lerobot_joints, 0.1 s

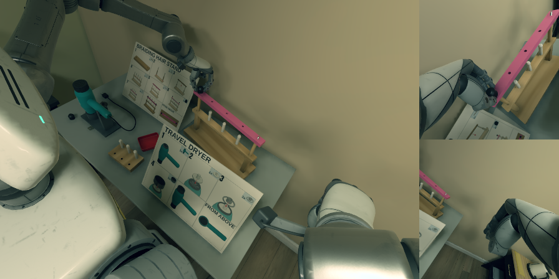R joints 149 127 -104 140 -91 84 -140, 367 -360 481, 23 -10 -97, 97 2 23, 0, tips 23 48 87, 19 51 134, 6 47 80, -10 43 71. L joints 103 67 -111 94 -77 31 -166, 663 192 285, -1 0 -100, -86 50 1, 19, tips 15 -31 134, 26 -66 135, 6 -66 135, -11 -47 60. Torso joints 731. Base. Camera 102 -264 861, 52 34 -78, 66 -75 11
{"right_j1.pos": 149.3, "right_j2.pos": 126.6, "right_j3.pos": -104.2, "right_j4.pos": 140.2, "right_j5.pos": -90.5, "right_j6.pos": 84.4, "right_j7.pos": -140.0, "right_grip.pos": 0, "right_thumb_x.pos": 22.5, "right_thumb_y.pos": 47.9, "right_thumb_z.pos": 86.7, "right_index_x.pos": 19.0, "right_index_y.pos": 51.3, "right_index_z.pos": 134.4, "right_middle_x.pos": 6.4, "right_middle_y.pos": 47.1, "right_middle_z.pos": 80.4, "right_ring_x.pos": -10.5, "right_ring_y.pos": 43.4, "right_ring_z.pos": 71.1, "left_j1.pos": 103.4, "left_j2.pos": 66.9, "left_j3.pos": -111.0, "left_j4.pos": 94.2, "left_j5.pos": -77.3, "left_j6.pos": 31.5, "left_j7.pos": -166.0, "left_grip.pos": 18, "left_thumb_x.pos": 15.4, "left_thumb_y.pos": -31.0, "left_thumb_z.pos": 133.8, "left_index_x.pos": 26.1, "left_index_y.pos": -66.1, "left_index_z.pos": 135.3, "left_middle_x.pos": 6.3, "left_middle_y.pos": -66.0, "left_middle_z.pos": 135.1, "left_ring_x.pos": -10.8, "left_ring_y.pos": -47.0, "left_ring_z.pos": 60.1, "t1.pos": 731.3, "forward.pos": 0.0, "left.pos": 0.0, "turn_left.pos": 0.0}

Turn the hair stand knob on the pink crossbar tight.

{"right_j1.pos": 149.4, "right_j2.pos": 126.6, "right_j3.pos": -104.1, "right_j4.pos": 140.0, "right_j5.pos": -90.4, "right_j6.pos": 84.6, "right_j7.pos": -140.1, "right_grip.pos": 0, "right_thumb_x.pos": 22.9, "right_thumb_y.pos": 48.1, "right_thumb_z.pos": 87.0, "right_index_x.pos": 18.9, "right_index_y.pos": 51.2, "right_index_z.pos": 134.7, "right_middle_x.pos": 6.3, "right_middle_y.pos": 47.0, "right_middle_z.pos": 80.3, "right_ring_x.pos": -10.6, "right_ring_y.pos": 43.2, "right_ring_z.pos": 71.6, "left_j1.pos": 106.8, "left_j2.pos": 65.9, "left_j3.pos": -115.0, "left_j4.pos": 94.8, "left_j5.pos": -79.4, "left_j6.pos": 30.5, "left_j7.pos": -159.2, "left_grip.pos": 19, "left_thumb_x.pos": 15.4, "left_thumb_y.pos": -30.4, "left_thumb_z.pos": 133.7, "left_index_x.pos": 25.9, "left_index_y.pos": -66.8, "left_index_z.pos": 135.3, "left_middle_x.pos": 6.3, "left_middle_y.pos": -66.7, "left_middle_z.pos": 135.0, "left_ring_x.pos": -10.8, "left_ring_y.pos": -47.0, "left_ring_z.pos": 60.1, "t1.pos": 730.0, "forward.pos": 0.0, "left.pos": 0.0, "turn_left.pos": 0.0}
